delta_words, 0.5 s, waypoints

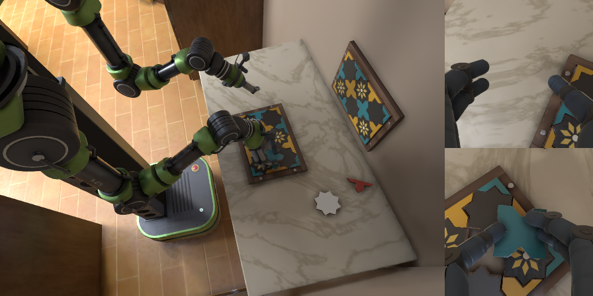R 76 759 336, 51 79 -33, -38 -14 -91, 27, tips 0 -23 145, 12 16 145, -12 27 147. L 15 710 626, 48 76 44, 55 13 -82, 66, tips 0 42 146, 12 -41 147, -12 -42 147. Camera 1670, -11 89 44, 99 12 0

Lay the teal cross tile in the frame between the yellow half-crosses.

R left 2 down 17 away 52 tipaway 1 cw 1 close 12t500501500i500504501m500494499 L left 4 down 5 away 58 tipnear 1 ccw 2 tipright 1 open 1t500500500i500500500m500500500
